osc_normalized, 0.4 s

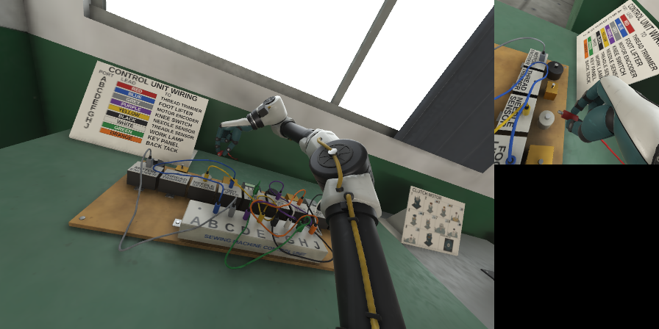R 631 -480 148, -6 20 -98, 90 44 4, 2, tips 15 35 125, 16 58 126, 7 45 64, -10 43 57, -22 42 51. Base. Head -52 10. Camera 268 -78 371, 48 -78 -41, -72 -61 33

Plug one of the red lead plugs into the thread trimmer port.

[-0.118, 0.191, 0.184, -0.002, -0.001, 0.042, 1.00, 0.000, 0.000, 0.000, 0.000, 0.000, 0.000, 0.000, 0.000, 0.000, 0.000, 0.000, 0.000, 0.000, 0.000, 0.000, 0.000, 0.000, 0.000, 0.000, 0.000]
